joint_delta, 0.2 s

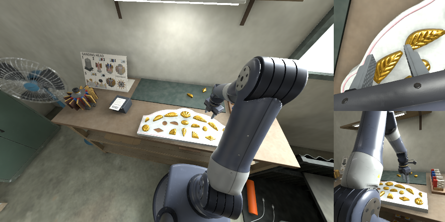R joints 3 37 92 -4 46 -130, 514 -33 91, 7 -6 -100, -76 -65 -2, 50. Torso joints 538. Base. Camera 15 168 707, 60 12 -79, 19 -98 0

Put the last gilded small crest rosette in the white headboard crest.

R501559396470513492500
